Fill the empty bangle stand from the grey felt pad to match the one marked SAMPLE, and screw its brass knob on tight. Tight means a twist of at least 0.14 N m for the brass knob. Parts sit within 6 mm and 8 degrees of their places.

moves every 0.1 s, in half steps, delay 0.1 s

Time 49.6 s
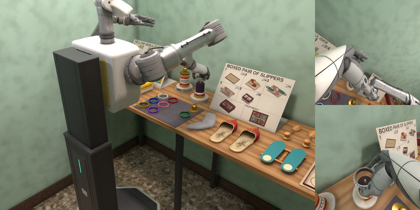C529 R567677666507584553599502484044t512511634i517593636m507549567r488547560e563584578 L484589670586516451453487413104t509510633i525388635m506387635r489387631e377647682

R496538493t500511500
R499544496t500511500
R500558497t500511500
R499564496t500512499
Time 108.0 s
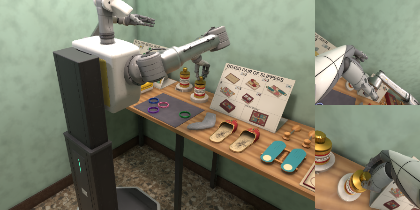C529 R567677667499600500586501551024t515530634i526571635m507571635r489544563e566590576 L484589670586516451453487413104t509510633i525388635m506387635r489387631e377647682

R500496500499608499500t501515496
R500496500499606499500t501515496r500501499
R499496499499602499500t501515496r500502499
R499496499499586499500t501515496i499494499
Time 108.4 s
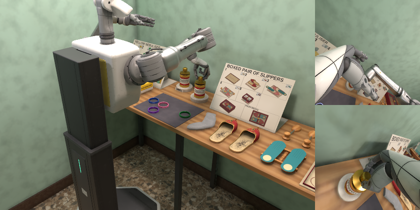C529 R567677667499600501598501478025t515530634i525571635m507571635r489545561e552596591 L484589670586516451453487413104t509510633i525388635m506387635r489387631e377647682

R499498499499566499500t501515496
R499496499499556499500t501515496
R499496499501550499500t501515496
R499498496501534499500t501514496i499493498
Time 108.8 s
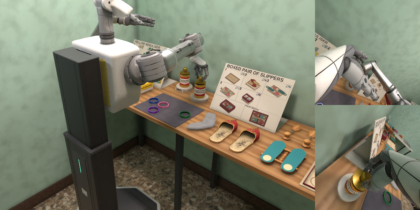C529 R567677667500600500577500436025t515530634i525571635m507571635r489547560e538606602 L484589670586516451453487413104t509510633i525388635m506387635r489387631e377647682

Rt501514496m500492497
Rt501514496
Rt500514496
R499498493t500514496
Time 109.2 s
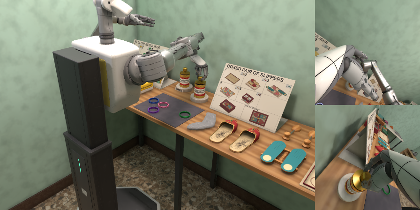C529 R567677668500600500563500422024t515531634i525572635m507571635r489547560e529610605 L484589670586516451452487413104t509510633i525388635m506387635r489387631e377647682

Rt500514496
Rt500514496
Rt500514496
Rt500512496i499493498m500493497
Rt500506499i500497499m500497499
Rt500500501i500501500m500500501
Rt500499500m500501500
Ri500501500
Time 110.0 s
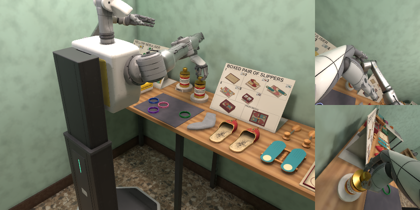C529 R567678667500600500563500422026t515530634i526572635m507572636r489547560e530610605 L484589670586516451452487413104t509510633i525388635m506387635r489387631e377647682

Rt500499499i500501500m500501499
Rt500498500i500502500m500501500
Rt499495500i500504500m500504500r500499502
Ri500504500m500505500r500498505
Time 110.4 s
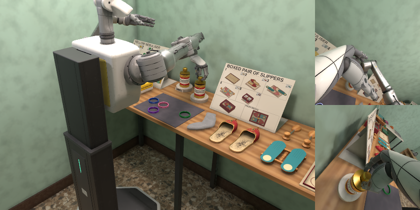C529 R567678668500600500563500422030t515528634i526575635m507574636r489547560e530610605 L484589670586516451453487413104t509510633i525388635m506387635r489387631e377647682

Ri500502500m500504500r500499506
Rm500501500r500499506
R499498493500486500500r500499505
R499498493500466500500m500499500r500498504
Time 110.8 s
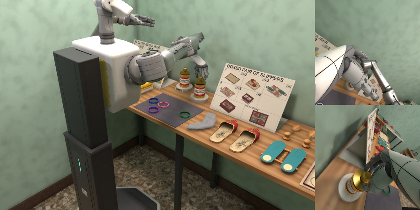C529 R567678668500600500563500423037t514524634i526577635m507579635r489545567e530610605 L484589670586516451453487413104t509510633i525388635m506387635r489387631e377647682

R502496493500454500500r500499503
R502496493501450501500
R499496496501438501500r500500501
R499496496500418500500
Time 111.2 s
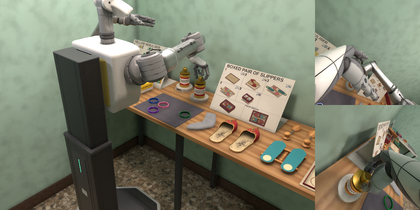C529 R567678667500600500585500448037t514524634i526577635m507578635r489544571e543602599 L484589670586516451452487413104t509510633i525388635m506387635r489387631e377647682

R499498496499402501500
R500498494499396501500
R500498494500394503500
R500498494501394501500
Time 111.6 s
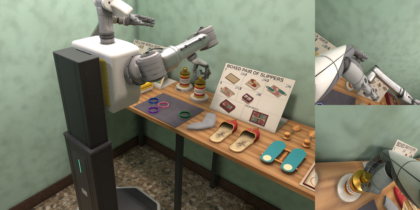C529 R567677667501600499599499515037t514524634i526577635m507578635r489544571e556592587 L484589670586516451452487413104t509510633i525388635m506387635r489387631e377647682

R501498496501394501500
R501498496500394503500
R503498497500398503500
R503500497503408503500
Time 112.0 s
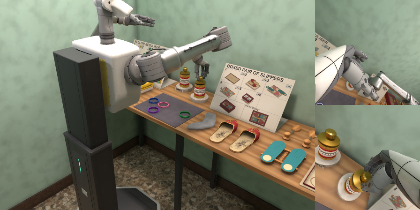C529 R566677667501600498562501579037t514524634i526577635m507578635r489544571e569589572 L484589670586516451452487413104t509510633i525388635m506387635r489387631e377647682

R503500497503420503500
R506498497503450503500
R504498499503480503500
hold
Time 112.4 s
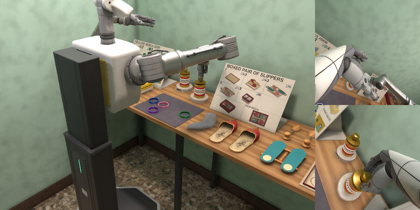C529 R567677667501600499519501598037t514524634i526577635m507578635r489544571e576597562 L484589670586516451453487413104t509510633i525388635m506387635r489387631e377647682

hold
Rt500501500i500499500m500498500
Rt501504500i500496500m500495500
Ri500496500m500495500
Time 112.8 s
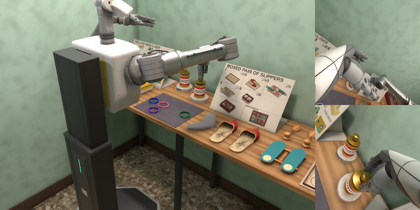C529 R567677667500600500519500598036t514525634i525577635m507577635r489544571e576598561 L484589670586516451452487413104t509510633i525388635m506387635r489387631e377647682

Rt501504500i500496500m500495500
Rt500503500i500495500m500495500
Rt500503500m500495500
Rt500499500i500499500m500499499
Rt500505499i500498499m500497498r500500499
Rt501512497i499496498m500494497r500500497
Rt501516496i499493498m500492497
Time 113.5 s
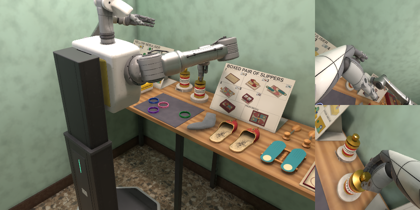C529 R567677667500600500520500598027t515528634i526572635m507571635r489544571e576598561 L484589670586516451453487413104t509510633i525388635m506387635r489387631e377647682

R499498496500506500500t501515496r500500497
R499498496500534500500t501514496m500492497r500500497
R497498497500564500500t501514496r500500497e477468539
R497496497500586500500t501513496i499493498r500500497
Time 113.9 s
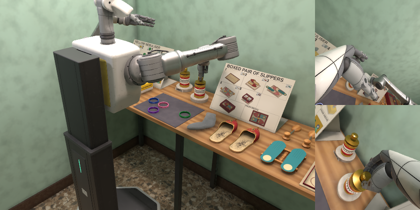C529 R567678667499600500528501596024t515530634i526571635m507571635r489544567e576596562 L484589670586516451453487413104t509510633i525388635m506387635r489387631e377647682

R499496499501598499500t501513496r500501497
R499496499500604497500t501513497r500501497
R499496499499606499500t501514497r500501497
R499496499499608499500t501514497
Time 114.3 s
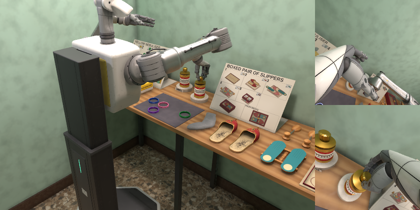C529 R567678667499600501581501559025t515530633i526571635m507571635r489544563e568591574 L484589670586516451453487413104t509510633i525388635m506387635r489387631e377647682

R499496499499608499500t501514497r500501498
R499496499497608497500t501515496
R499496499499608499500t501515496i499494499r499502499
R499496499499596499500t501515496
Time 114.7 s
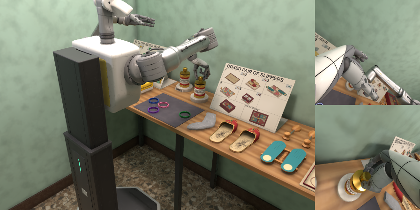C529 R567678667499600500599501487025t515529634i526570635m507570635r489546561e555596589 L484589670586516451453487413104t509510633i525388635m506387635r489387631e377647682

R499496499499576499500t501515496
R499496499500560497500t501515496
R499496499501554499500t501515496
R499496496501542499500t501515496
